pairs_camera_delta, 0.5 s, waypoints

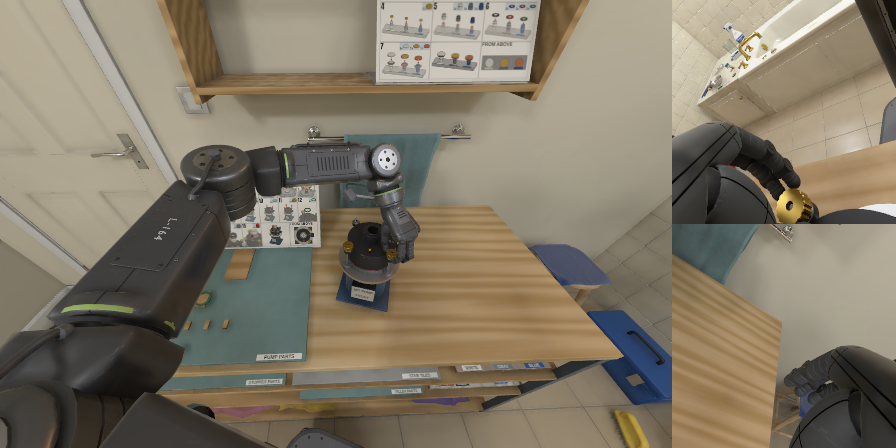R 478 75 264, 0 74 67, 31 -64 71, 81, tips 13 -10 103, 18 89 104, 3 90 105, -11 90 102, -24 88 86. L 128 66 509, 1 74 67, -51 -57 64, 25, tips 13 -20 104, 21 -57 105, 5 -58 105, -8 -35 49, -18 -34 43. Base. Head 18 42. Camera 616, 0 -74 -67

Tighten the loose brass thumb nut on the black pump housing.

R: position x=+0 y=+0 z=+0 rotation rx=+0.1 ry=+0.1 rz=-0.1 | L: position x=-1 y=+0 z=+1 rotation rx=+0.3 ry=-36.7 rz=-32.3 grip=+1 thumb thumb_x=-1 thumb_y=+0 thumb_z=+0 index index_x=-1 index_y=-1 index_z=+0 middle middle_x=+0 middle_y=-1 middle_z=+0 ring ring_x=+0 ring_y=+1 ring_z=+6 little little_x=+1 little_y=+1 little_z=+6 | base forward=+0 left=+0 turn_left=+0.0
